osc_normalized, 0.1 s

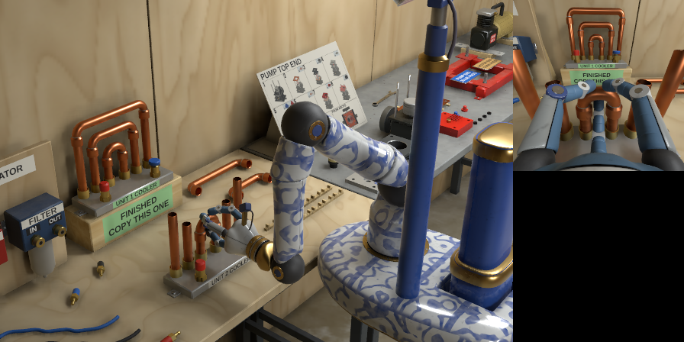R 403 299 132, 99 -4 10, 2 -87 -49, 18, tips 0 -13 145, 12 8 145, -20 12 146. Base. Camera -665 1375 1053, 57 -67 -47, -76 -65 0

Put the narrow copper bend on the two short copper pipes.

[0.000, 0.000, -0.003, 0.000, 0.000, 0.000, 0.93, 0.003, -0.013, 0.007, 0.025, 0.006, 0.009, -0.048, 0.022, 0.022, 0.000, 0.000, 0.000]
